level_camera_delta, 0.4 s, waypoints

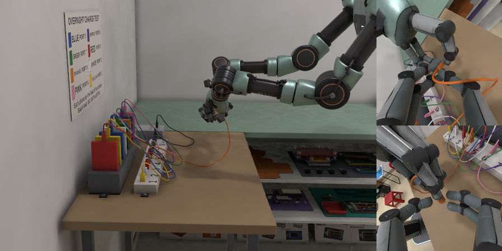R 101 394 1472, -13 70 -70, -81 34 48, 24, tips 0 -20 130, 12 20 131, -12 21 130. L 92 375 1458, -10 68 73, 56 64 -52, 0, tips 0 6 143, 12 -10 146, -12 3 143. Base. Camera 1398, 0 27 96, 100 -1 0

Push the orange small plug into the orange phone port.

R500501500500500500499t500500500i500500500m500498501 L500500500500500500501t500475483i500525487m500516490 B500500500
